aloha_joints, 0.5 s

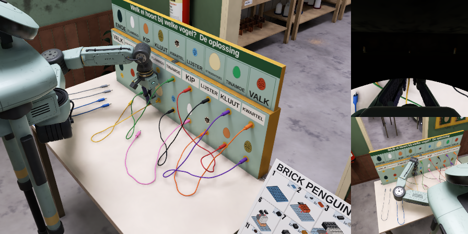R joints -70 98 82 112 -95 -88 -44, 703 104 72, 15 0 -99, 2 -100 0, 12. Torso joints 607. Base. Camera -58 -990 922, 52 63 -58, 77 -64 0
[-1.221, 1.705, 1.425, 1.951, -1.650, -1.544, -0.760, 0.10, 0.607, 0.000, 0.000, 0.000]

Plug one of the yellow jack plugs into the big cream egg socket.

[-1.204, 1.715, 1.437, 1.924, -1.630, -1.511, -0.749, 0.00, 0.606, 0.000, 0.000, 0.000]
